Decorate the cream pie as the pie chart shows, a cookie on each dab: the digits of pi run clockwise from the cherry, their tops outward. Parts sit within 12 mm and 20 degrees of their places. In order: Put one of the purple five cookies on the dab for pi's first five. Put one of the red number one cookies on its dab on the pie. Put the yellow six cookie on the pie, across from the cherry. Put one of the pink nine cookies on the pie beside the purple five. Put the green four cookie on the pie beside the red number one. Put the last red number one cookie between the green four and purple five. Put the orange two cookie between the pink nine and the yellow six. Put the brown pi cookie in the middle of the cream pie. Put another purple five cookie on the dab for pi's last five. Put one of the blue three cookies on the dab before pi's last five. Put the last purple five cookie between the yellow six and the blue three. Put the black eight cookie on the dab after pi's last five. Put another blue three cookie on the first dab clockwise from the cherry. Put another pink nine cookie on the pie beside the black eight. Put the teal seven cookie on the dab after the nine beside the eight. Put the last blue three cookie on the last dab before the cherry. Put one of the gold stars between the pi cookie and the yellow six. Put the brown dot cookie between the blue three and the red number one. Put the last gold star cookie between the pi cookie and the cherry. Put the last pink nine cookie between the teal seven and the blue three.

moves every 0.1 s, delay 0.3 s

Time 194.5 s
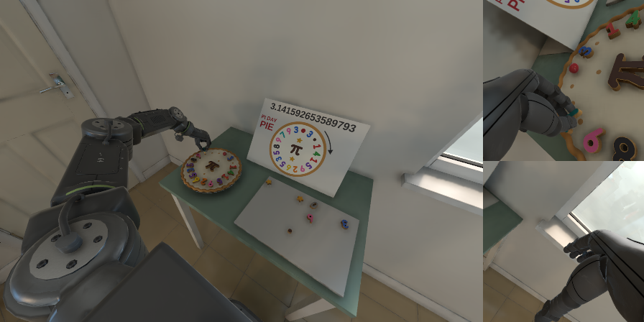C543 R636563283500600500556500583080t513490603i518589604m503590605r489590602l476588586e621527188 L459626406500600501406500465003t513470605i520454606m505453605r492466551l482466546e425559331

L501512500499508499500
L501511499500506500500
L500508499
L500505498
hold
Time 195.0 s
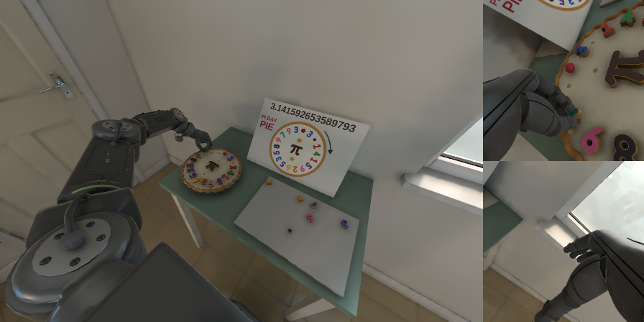C543 R636563283500600500556500583080t513490603i518589604m503590605r489590602l476588586e621527188 L460629406501600500404500472003t513470605i520454606m505453605r492466551l482466546e430562333

L500501498
Lt501493498i500503499r500499499l500500499
hold
hold
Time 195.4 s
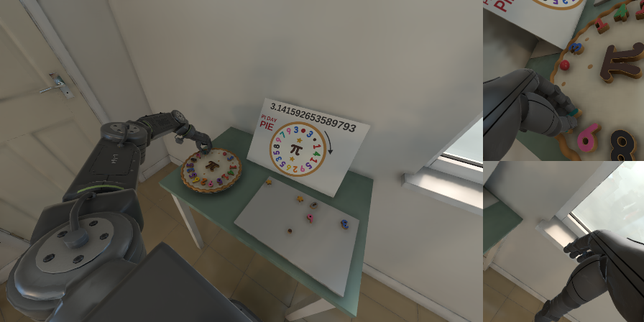C543 R636563283500600500556500583080t513490603i518589604m503590605r489590602l476588586e621527188 L460631406500600500404500474003t513470605i520454606m505453605r492466551l482466546e431563333

L500498499t501495498i499502499m500502499
Lt500498500i500501500m500501500
L500497499t500501500i500499500m500499500
Lt500502500i500499500m500499500
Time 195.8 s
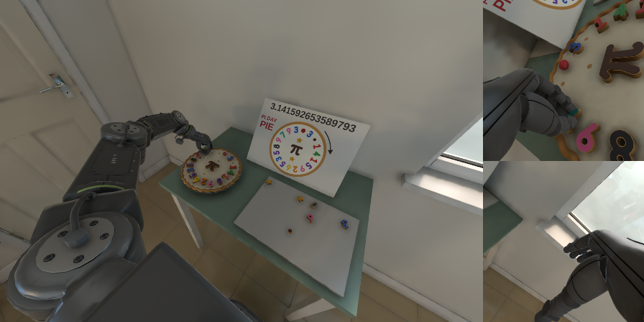C543 R636563283500600500556500583080t513490603i518589604m503590605r489590602l476588586e621527188 L460631406500600500404500474003t513470605i520454606m505453605r492465550l482466545e431563333

L500497499t500502500i500498500m500498500
L500496499t500502500i500497500m500497500
L500493499t500505500i500493500m500494500r500501501l500500501
L500490498t500503500i500495500r500500502l500500502
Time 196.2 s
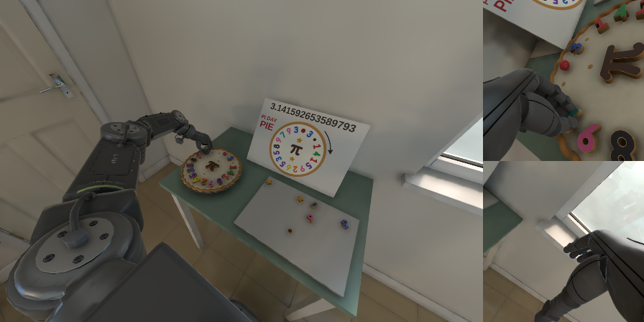C543 R636563283500600500556500583080t513490603i518589604m503590605r489590602l476588586e621527188 L460631406500600500404500474006t513471605i520453606m506452606r492465550l482466545e431563333

L500486498m500497500l500500503
L502483497r500500502
L511483491500501500500
L524486483500503499500r500500502l500500501
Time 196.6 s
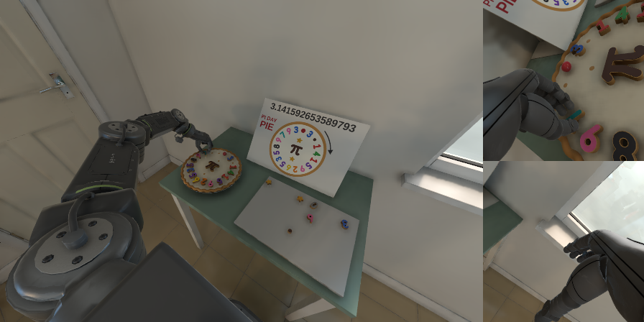C543 R636563283500600500556500583080t513490603i518589604m503590605r489590602l476588586e621527188 L460629406500600500404500474015t513475605i520447606m506447606r492465551l482466546e430562333

L539490473500504499500l500500501
L551494466500505500500
L559496462500506500500r500501502l501501502
L562498459500507500500
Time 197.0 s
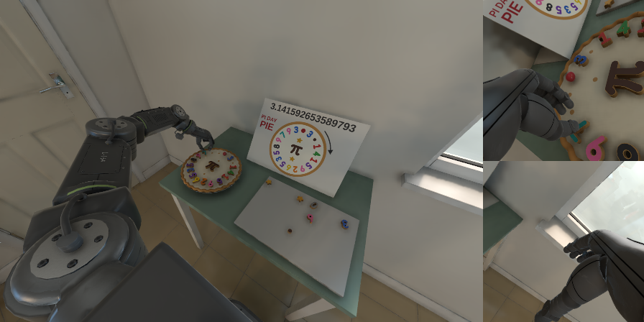C543 R636563283500600500556500583080t513490603i518589604m503590605r489590602l476588586e621527188 L463624404500600500403500475016t513475605i520447606m506446606r492465553l482466548e426558331

L563498458500507499500
L563499458500507499500e511496507
L564499458500507499500e516495509
L564499458500507499500e522494512
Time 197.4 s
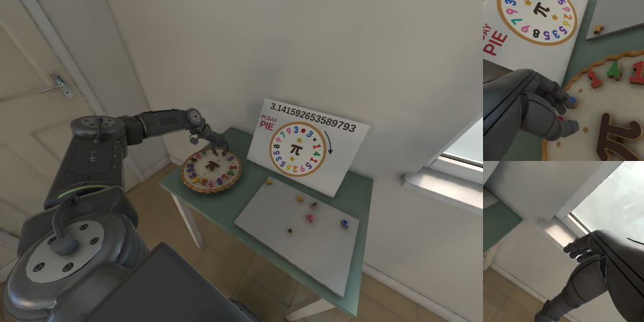C543 R636563283500600500556500583080t513490603i518589604m503590605r489590602l476588586e621527188 L485623390499600500402499482016t513475605i520447606m506446606r492466555l482467550e423556330

L563499458499507499500
L563499458499506500500
L562499458500506500500
L563499458500506499500e542494515
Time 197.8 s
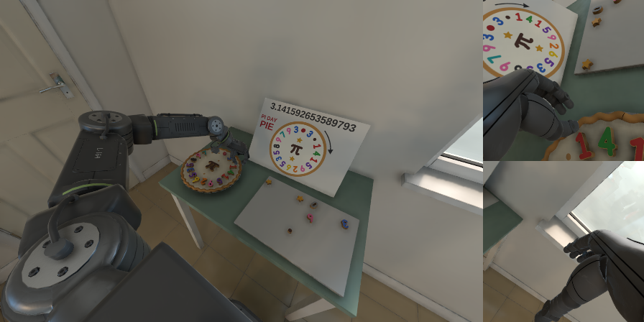C543 R636563283500600500556500583080t513490603i518589604m503590605r489590602l476588586e621527188 L504622378500600501401500489016t513475605i520447606m506446606r492466555l482467550e427554332

L563499458500507499500
L562499458500507499500
L562499458500507500500
L562499458500507500500e557497506
